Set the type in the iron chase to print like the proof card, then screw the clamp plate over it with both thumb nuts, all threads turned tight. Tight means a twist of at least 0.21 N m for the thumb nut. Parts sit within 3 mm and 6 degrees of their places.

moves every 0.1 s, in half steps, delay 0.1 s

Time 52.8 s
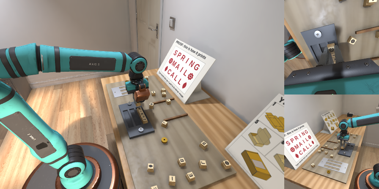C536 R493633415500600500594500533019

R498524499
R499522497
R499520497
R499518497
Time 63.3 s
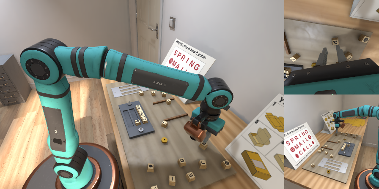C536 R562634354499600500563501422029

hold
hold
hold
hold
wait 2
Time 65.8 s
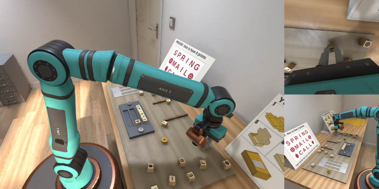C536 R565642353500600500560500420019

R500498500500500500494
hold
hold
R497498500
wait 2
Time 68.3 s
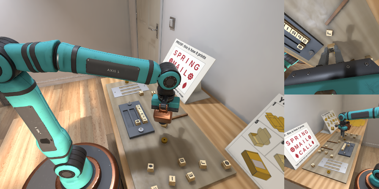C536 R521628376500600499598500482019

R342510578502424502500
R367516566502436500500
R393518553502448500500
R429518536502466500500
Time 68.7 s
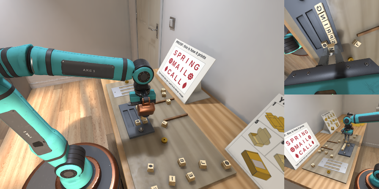C536 R498630388500600499598500521019

R460514521502480500500
R480508511
R492504504500496500500
hold
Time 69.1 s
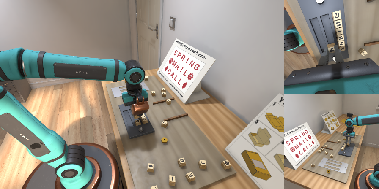C536 R491633391500600500595500532019

hold
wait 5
R500504500
R500512500
R499522502
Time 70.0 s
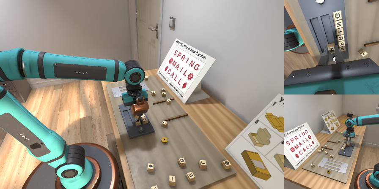C536 R491633391500600500594500533019

R497528501
R498530499
R499528497
R499522497
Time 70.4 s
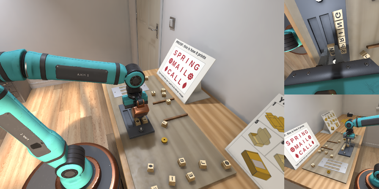C536 R491637392500600500594500533019

R499516497
R499510497
hold
R498504499
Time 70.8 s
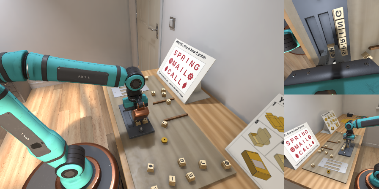C536 R491640391500600500594500533019

hold
hold
R498500499500500500514
R498500499500500500507
hold
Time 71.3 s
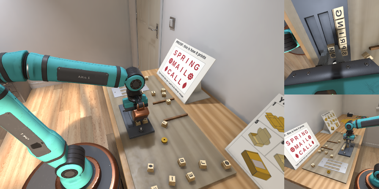C536 R491641391501600500594500533030

hold
R498496499
R498488499
R499476502
R504462508
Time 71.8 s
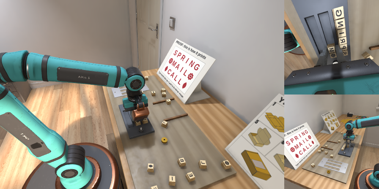C536 R491640391500600500594500533026

R514452522500502500503
R534456550500508500500
R559466582500514500500
R583478617500518500500
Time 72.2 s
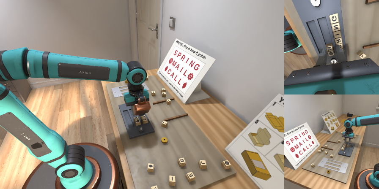C536 R494634395501600500595499531029

R602490641500522500500
R613496657502524501500
R617500664502526500500
R619504666502526500500
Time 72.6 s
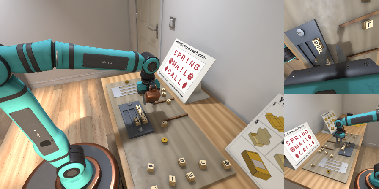C536 R509632415500600499598500520029

R616508662502524500500
R603510645502522500500
R586512621502518498500
R557510583502512498500
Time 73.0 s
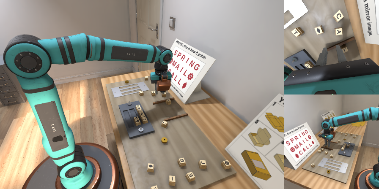C536 R526633439500600499600501508029

R533508550502508498500
R515504523
hold
hold
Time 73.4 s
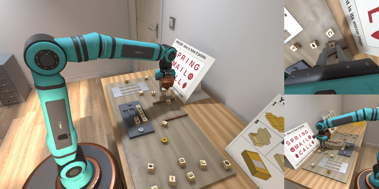C536 R532635448500600500600500503029

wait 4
R498496496
hold
hold
R498506496
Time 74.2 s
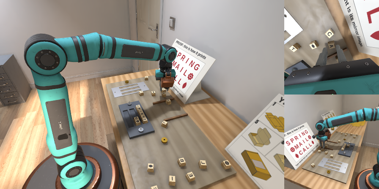C536 R532635448500600500600500503029

R498516496
R498528496
R500532498
R498530498
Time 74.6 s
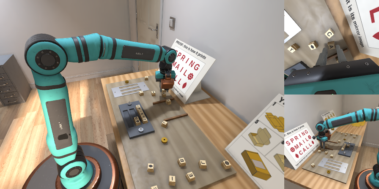C536 R532638448500600500600500503029

R498524498
R498514498
hold
hold
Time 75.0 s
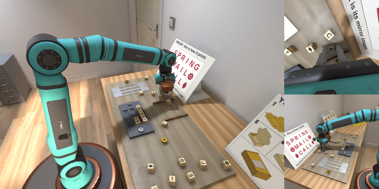C536 R532642448500600500600500503029

hold
R498498498500500500486
hold
hold
hold
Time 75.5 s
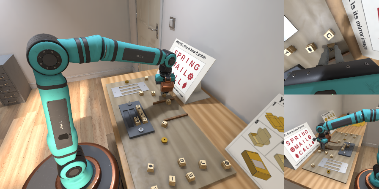C536 R532642448500600500600500503019

hold
R498498498500500500494
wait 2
R498486498
R498470498
R496446494
R490428488500498500500
R469428465500494500500
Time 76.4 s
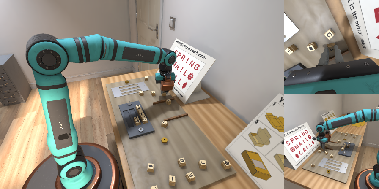C536 R532639448500600500600500503019

R446438436500490500500
R416460401500484500500
R395476372500478500500
R378490355500476500500
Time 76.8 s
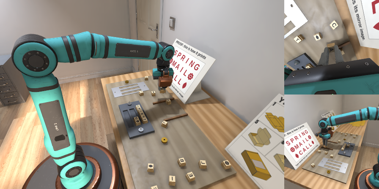C536 R526629440500600500600500507019

R371498346500474500500
R368504345500474500500
R368510346498474502500
R382516361498476502500
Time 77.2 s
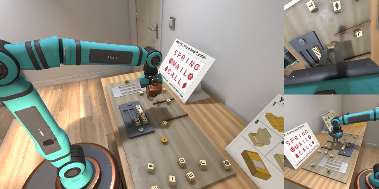C536 R508629418501600501598499520019

R401520383498480501500
R431518419498486499500
R458514452
R478508476498496499500
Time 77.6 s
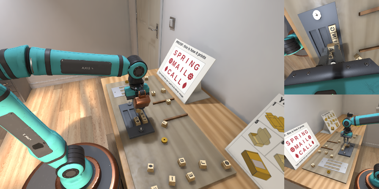C536 R492631399500600501595500531019

R491504490
hold
hold
hold
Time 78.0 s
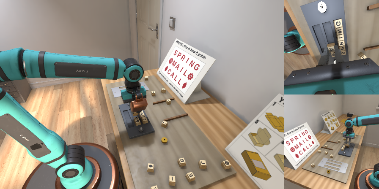C536 R489633396500600500594500533019

hold
hold
R497498501
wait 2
R498506499
R498512499
R498522499
R498528499
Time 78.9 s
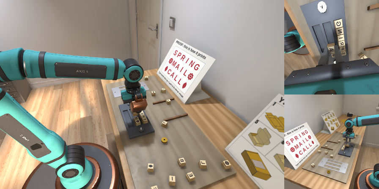C536 R489633396500600500594500533019

R498530499
R498528499
R499524497
R499518497
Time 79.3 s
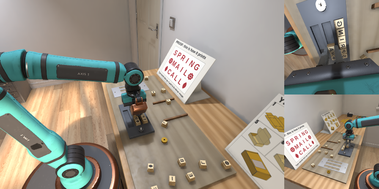C536 R489638396500600500594500533019

hold
R500506500
hold
hold
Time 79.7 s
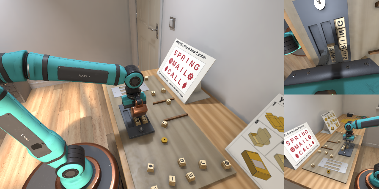C536 R489640396500600500594500533019

R498500499
hold
R498500499
hold
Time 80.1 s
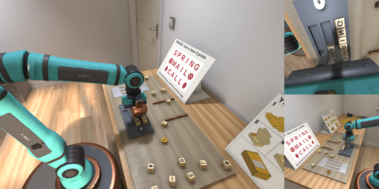C536 R489640396500600500594500533019

R498500499500500500514
R498500499500500500507
hold
hold
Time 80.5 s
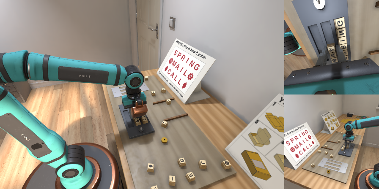C536 R489641396500600500594500533026

R498496499
R498488499
R498478499
R502462494500498500500
R506452483500494500503
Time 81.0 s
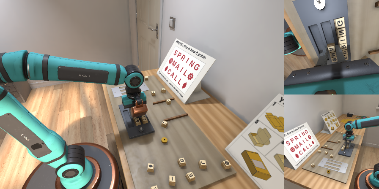C536 R489640396500600500594500533026

R516456459500484500500
R528466433500472500500
R545478397500458500500
R559488369500446500500
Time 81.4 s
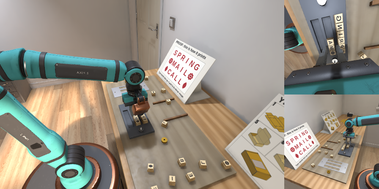C536 R491633391500600500592500539029

R569494344498436499500
R576498331498432499500
R578500323498430499500
R579500321498428499500
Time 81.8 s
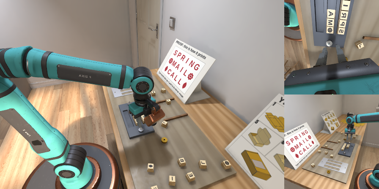C536 R501632371500600501577500564029

R579500319499428499500
R577500320499428498500
R575504326497430499500
R570506336497436499500
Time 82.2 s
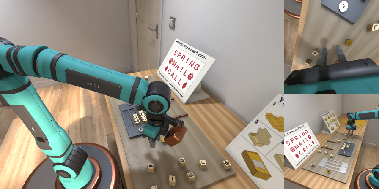C536 R513632344500600501548499588029

R560510363497446499500
R546512392497456499500
R529512428498470499500
R516508458498482498500
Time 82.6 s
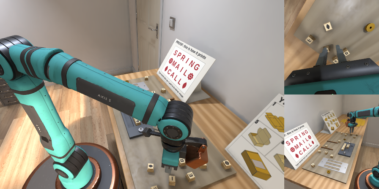C536 R523634322500600501519499598029

R507504481
hold
hold
hold
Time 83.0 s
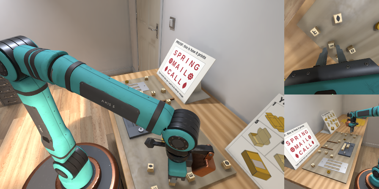C536 R526635317500600501512499599029

R498498500
hold
R498500500
R498506500
R498516502
R496526502
R496534502
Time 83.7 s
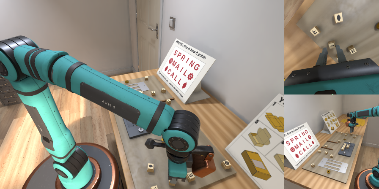C536 R526636316500600500512500599029

R496532502
R498524500
R498514500
hold
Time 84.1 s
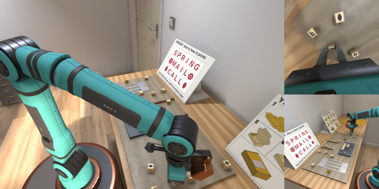C536 R526641317500600500512500599029

hold
R498498502
R498498502500500500486
hold
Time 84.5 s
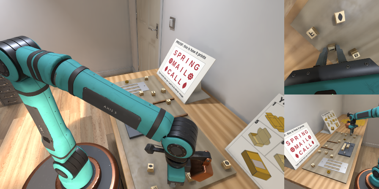C536 R525642317500600500512500599029

hold
hold
R498498500500498500494
hold
hold
